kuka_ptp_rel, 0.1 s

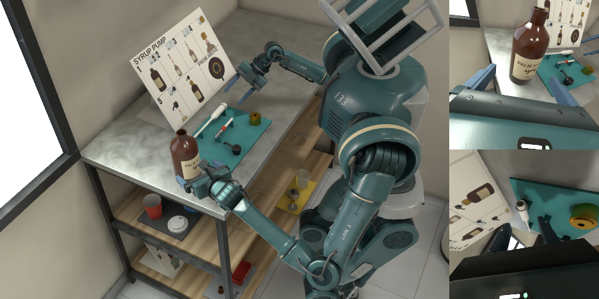R joints -12 32 27 125 -121 76 109, 421 -358 91, 68 29 -67, -73 38 -57, 55. L joints 20 25 -27 108 -118 48 -28, 513 38 111, 52 -78 -35, -83 -55 0, 110. Torso joints 419. Base. Camera 311 1024 1140, 8 -72 -69, -100 -5 -7

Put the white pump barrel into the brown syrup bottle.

R: PTP_REL {A1 0.68, A2 -0.16, A3 -1.11, A4 -2.06, A5 -0.47, A6 -1.11, A7 -1.14}
R: GRIP(35.7)
L: PTP_REL {A1 0.71, A2 -1.15, A3 -0.74, A4 -1.42, A5 -0.68, A6 -0.30, A7 -0.21}
